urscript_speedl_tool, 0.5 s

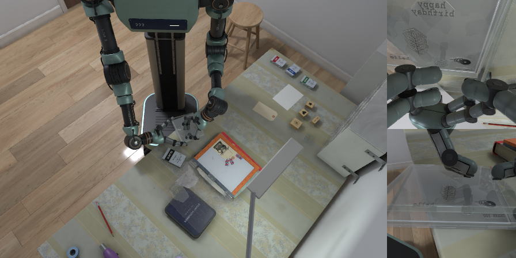R -41 1224 625, 87 28 40, 43 -7 -90, 126, tips 0 -80 144, 12 92 137, -12 73 146. L 4 1208 608, -56 81 -16, 37 7 -93, 18, tips 0 18 129, 12 -17 130, -12 -17 130. Camera 1242, 3 89 46, 100 -3 0

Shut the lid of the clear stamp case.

speedl(in_tool([0.000, 0.000, 0.000, 0.00, 0.00, 0.00]), a=5) # right
rq_move(0) # right
set_thumb([0.000, 0.000, 0.000]) # right
set_index([0.000, -0.016, 0.009]) # right
set_middle([0.000, 0.000, 0.000]) # right
speedl(in_tool([0.010, 0.003, 0.016, -0.03, 0.00, 0.00]), a=5) # left
rq_move(219) # left
set_thumb([0.000, 0.000, 0.000]) # left
set_index([0.000, 0.000, 0.000]) # left
set_middle([0.000, 0.000, 0.000]) # left
